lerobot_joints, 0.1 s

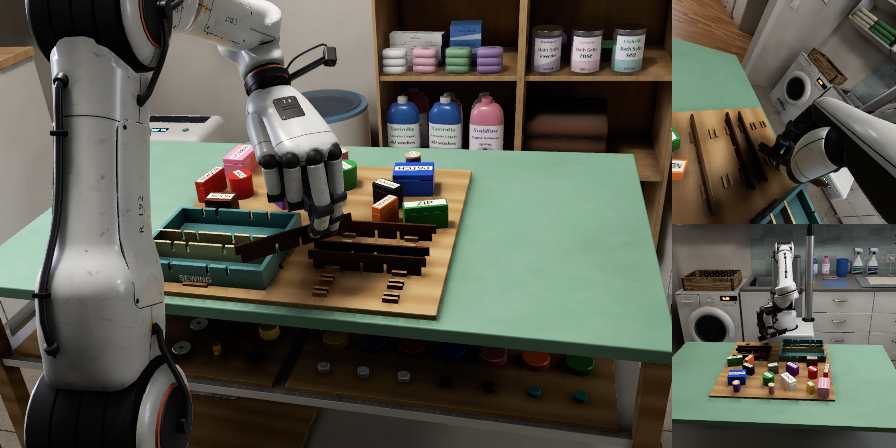R joints -5 19 92 -72 133 98, 497 -68 96, -8 -5 -100, -78 -62 10, 0, tips 21 55 176, 34 74 178, 8 75 177, -14 58 82, -31 58 74. Torso joints 412. Base. Camera -332 -343 559, 84 26 -47, 25 -97 -8
{"j1.pos": -4.6, "j2.pos": 19.0, "j3.pos": 92.0, "j4.pos": -71.7, "j5.pos": 133.3, "j6.pos": 97.9, "grip.pos": 0, "thumb_x.pos": 21.2, "thumb_y.pos": 54.6, "thumb_z.pos": 175.7, "index_x.pos": 33.9, "index_y.pos": 74.3, "index_z.pos": 178.0, "middle_x.pos": 8.2, "middle_y.pos": 74.9, "middle_z.pos": 177.3, "ring_x.pos": -14.1, "ring_y.pos": 58.3, "ring_z.pos": 81.8, "little_x.pos": -30.6, "little_y.pos": 58.4, "little_z.pos": 74.2, "t1.pos": 411.8, "forward.pos": 0.0, "left.pos": 0.0, "turn_left.pos": 0.0}

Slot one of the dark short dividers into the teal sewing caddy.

{"j1.pos": -11.6, "j2.pos": 18.1, "j3.pos": 93.3, "j4.pos": -71.5, "j5.pos": 125.5, "j6.pos": 95.1, "grip.pos": 0, "thumb_x.pos": 23.4, "thumb_y.pos": 69.6, "thumb_z.pos": 170.8, "index_x.pos": 31.8, "index_y.pos": 66.0, "index_z.pos": 174.9, "middle_x.pos": 7.8, "middle_y.pos": 67.3, "middle_z.pos": 173.6, "ring_x.pos": -14.1, "ring_y.pos": 60.3, "ring_z.pos": 79.8, "little_x.pos": -30.3, "little_y.pos": 58.6, "little_z.pos": 72.5, "t1.pos": 411.9, "forward.pos": -0.1, "left.pos": -0.1, "turn_left.pos": 0.0}
